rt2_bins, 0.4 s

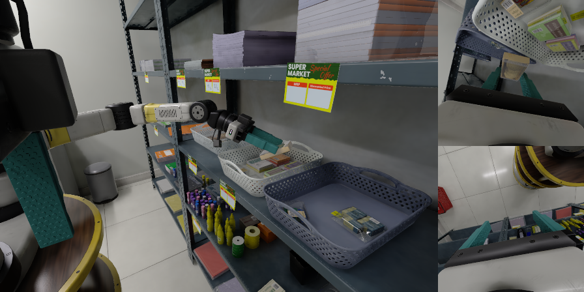R 295 -400 256, 0 0 -100, 0 100 0, 110. L 784 -99 150, 52 -78 -36, 83 56 -2, 51. Camera 353 -541 380, 44 83 -35, 87 -49 -5

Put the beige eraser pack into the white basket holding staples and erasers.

0 128 128 128 128 128 128 0 134 205 131 132 131 160 145
